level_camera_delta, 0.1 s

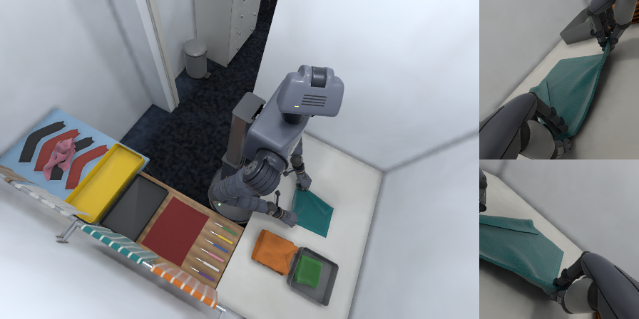R 461 1268 150, 35 93 -11, 89 -37 -28, 0, tips 15 42 124, 22 51 126, 6 50 125, -12 47 122, -27 49 109. L 542 1286 344, 12 98 -16, -58 20 79, 11, tips 15 -29 125, 21 -53 126, 4 -57 126, -12 -54 122, -28 -55 109. Base. Camera 2085, 11 92 38, 99 -12 0

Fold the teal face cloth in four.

R501500500500500500500t506544471i495472485m499487493r500500500l500500500 L503505498495500496489t500491499i500506498m500506499r500506499l500505500 B500500500
